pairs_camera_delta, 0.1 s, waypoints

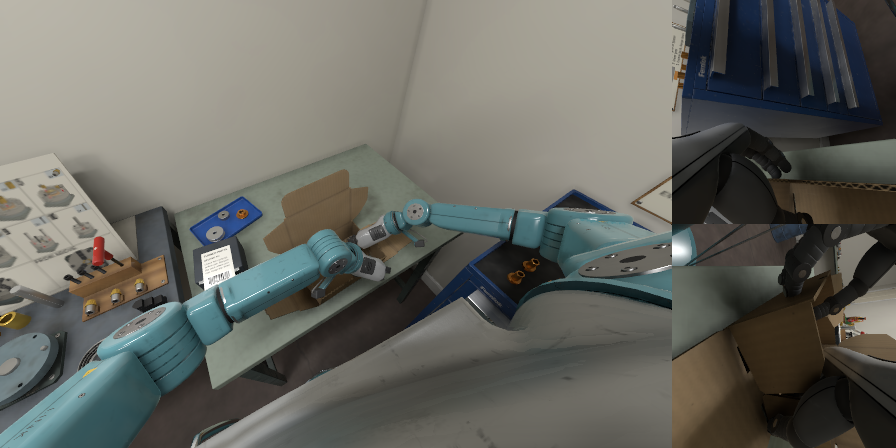R 68 48 718, -31 9 95, -85 41 -32, 0, tips 13 38 123, 18 50 125, 5 50 125. L 76 121 612, -4 14 99, -97 -25 -1, 50, tips 15 -15 124, 21 -79 125, 4 -82 125. Base. Head -26 52. Camera 615, 0 -62 -79

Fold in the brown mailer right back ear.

R: position x=+0 y=+3 z=+2 rotation rx=-0.7 ry=+0.5 rz=-0.3 grip=+1 thumb thumb_x=+10 thumb_y=+24 thumb_z=-11 index index_x=+2 index_y=-14 index_z=-7 middle middle_x=+0 middle_y=-8 middle_z=-5 | L: position x=-3 y=-6 z=+2 rotation rx=+0.1 ry=-0.3 rz=+0.2 grip=+1 thumb thumb_x=+0 thumb_y=+2 thumb_z=+0 index index_x=+0 index_y=-1 index_z=+0 middle middle_x=-1 middle_y=+3 middle_z=+0 | base forward=+0 left=+0 turn_left=+0.0 | head pan=+0.1 tilt=+0.4
